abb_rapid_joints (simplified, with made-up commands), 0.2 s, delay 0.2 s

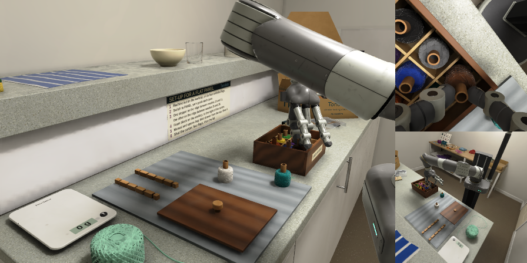R joints 6 66 -85 105 28 104 101, 301 -416 111, -9 15 -98, -48 86 17, 12, tips 0 -19 176, 30 112 168, 0 17 178, -30 108 170. Torso joints 804. Base. Camera 285 567 442, 33 -89 -31, -94 -35 -1
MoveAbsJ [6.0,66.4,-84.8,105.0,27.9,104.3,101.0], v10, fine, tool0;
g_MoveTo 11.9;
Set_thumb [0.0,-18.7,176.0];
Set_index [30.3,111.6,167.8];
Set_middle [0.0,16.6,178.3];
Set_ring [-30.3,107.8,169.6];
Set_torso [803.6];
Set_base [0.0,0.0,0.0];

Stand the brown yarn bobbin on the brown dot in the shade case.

MoveAbsJ [6.3,69.0,-83.2,106.1,32.0,102.1,101.0], v60, fine, tool0;
g_MoveTo 0.0;
Set_thumb [0.0,-14.0,174.5];
Set_index [30.3,115.3,164.8];
Set_middle [0.0,10.4,176.5];
Set_ring [-30.3,108.2,168.9];
